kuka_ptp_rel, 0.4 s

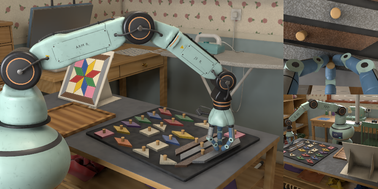R joints 39 63 62 5 51 -15, 493 -412 820, 1 0 -100, 89 -45 1, 8, tips 0 -12 146, 11 6 146, -10 6 146. Torso joints 303. Base. Camera -631 -1018 1413, 72 63 -30, 65 -76 -2

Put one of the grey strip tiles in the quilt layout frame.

PTP_REL {A1 -5.15, A2 -10.89, A3 18.41, A4 0.04, A5 -7.87, A6 4.13}
GRIP(0.0)
